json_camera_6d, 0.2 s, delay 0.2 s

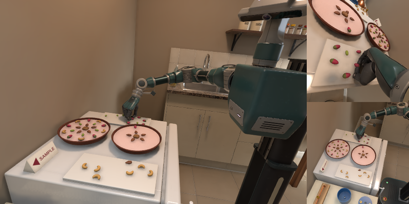R -132 107 936, -9 94 34, -50 26 -83, 3, tips 18 33 106, 18 58 107, 7 44 72, -10 40 64, -21 39 57. Base. Camera 432, 9 -94 -33
{"arm": {"position": [-0.132, 0.107, 0.936], "rotation": [0.861, 0.245, -0.445, -0.500, 0.256, -0.827], "gripper": 0.003, "thumb": [0.018, 0.033, 0.106], "index": [0.018, 0.058, 0.107], "middle": [0.007, 0.044, 0.072], "ring": [-0.010, 0.040, 0.064], "little": [-0.021, 0.039, 0.057]}, "base": [0.000, 0.000, 0.000]}

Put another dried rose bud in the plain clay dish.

{"arm": {"position": [-0.135, 0.091, 0.894], "rotation": [0.903, 0.227, -0.366, -0.420, 0.276, -0.865], "gripper": 0.000, "thumb": [0.018, 0.035, 0.105], "index": [0.019, 0.055, 0.106], "middle": [0.007, 0.044, 0.067], "ring": [-0.010, 0.040, 0.061], "little": [-0.021, 0.040, 0.055]}, "base": [0.000, 0.000, 0.000]}
